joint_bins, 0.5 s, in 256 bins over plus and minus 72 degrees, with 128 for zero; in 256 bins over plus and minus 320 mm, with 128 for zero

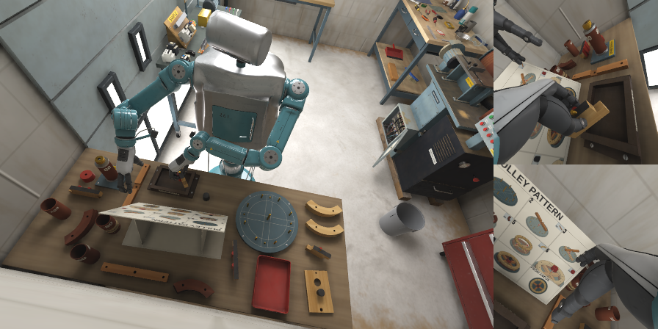R joints 40 48 -15 121 47 -100 33, 473 -316 1113, 0 0 -100, 100 0 0, 96, tips 15 -12 123, 21 106 124, 4 106 125. L joints 69 -7 -87 93 37 -72 50, 360 -195 987, 0 0 -100, -65 76 0, 17, tips 16 -32 124, 21 -66 126, 4 -62 125. Torso joints 388. Base. Camera 836 74 1877, -55 2 -83, -14 98 11

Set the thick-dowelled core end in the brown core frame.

127 129 129 127 129 130 127 255 128 128 128 128 128 128 128 128 128 128 127 128 126 128 129 128 5 128 128 128 128 128 128 128 128 128 128 130 121 126
